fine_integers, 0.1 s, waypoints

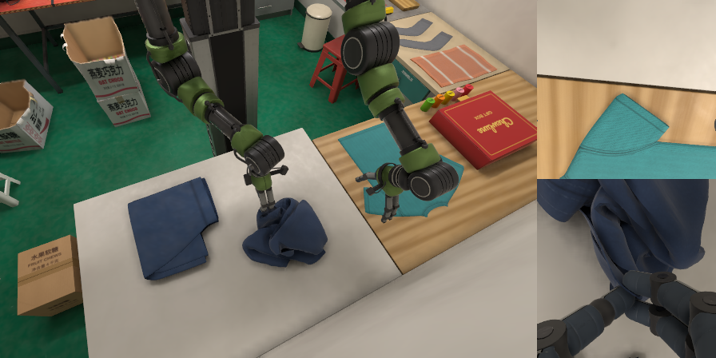R 473 -96 140, 41 -2 -91, 91 -5 41, 0, tips 0 -3 144, 12 6 145, -12 5 145. L 600 221 164, 0 0 -100, -100 0 0, 126, tips 0 75 145, 12 -74 147, -12 -74 147. Base. Camera 753 -257 865, -43 25 -87, 43 90 5
47284,-9627,13965,20318,19318,4144,0,0,-282,14379,1151,622,14509,-1152,485,14530,60005,22122,16424,22202,-22201,-24,12610,0,7519,14542,1152,-7410,14652,-1152,-7410,14652,0,0,0

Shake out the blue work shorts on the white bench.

47343,-9576,14173,20314,19316,4147,0,0,2385,12512,1152,-1505,13354,-1152,-1599,13371,59994,22124,16417,22209,-22211,-15,12610,0,7520,14542,1152,-7410,14652,-1152,-7410,14652,-5,44,0
